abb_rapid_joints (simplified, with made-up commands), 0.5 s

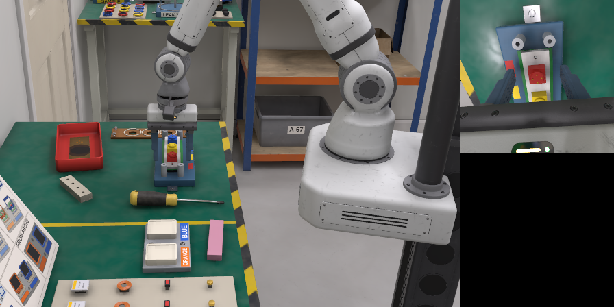R joints -4 30 126 0 23 79, 480 31 51, 1 0 -100, 96 27 1, 65. Torso joints 500. Base. Camera 135 1241 691, 15 -88 -45, -98 -19 4
MoveAbsJ [-4.3,30.1,125.9,-0.4,23.4,78.8], v10, fine, tool0;
g_MoveTo 65.2;
Set_torso [499.6];
Set_base [0.0,0.0,0.0];

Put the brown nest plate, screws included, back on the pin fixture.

MoveAbsJ [-3.7,26.6,125.3,-0.3,27.6,76.6], v50, fine, tool0;
g_MoveTo 65.3;
